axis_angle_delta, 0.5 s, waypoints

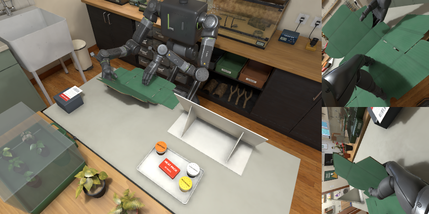R 630 -113 900, 7 100 6, 73 -1 -68, 38, tips 15 21 124, 21 74 126, 4 74 125, -12 74 122, -28 75 109. L 412 -1 817, 1 0 -100, -98 18 -1, 96, tips 15 12 123, 21 -106 124, 4 -104 126, -13 -107 122, -28 -104 102. Base. Camera 1211 633 1660, -55 -37 -75, -57 82 1

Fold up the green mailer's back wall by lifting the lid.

right position: -7.3 0.2 0.8; rotation: -0.28 -0.95 0.16 31.9; gripper: 3.5; thumb: 0.0 0.0 0.0; index: 0.0 -0.4 -0.1; middle: 0.0 -0.3 -0.1; ring: -0.1 -0.2 0.0; little: 0.0 0.0 0.0
left position: -0.2 0.1 -0.9; rotation: 0.17 0.98 -0.03 2.2; thumb: 0.0 0.0 0.0; index: 0.0 0.0 0.0; middle: 0.1 -0.8 0.0
base: 0.0 0.0 0.0
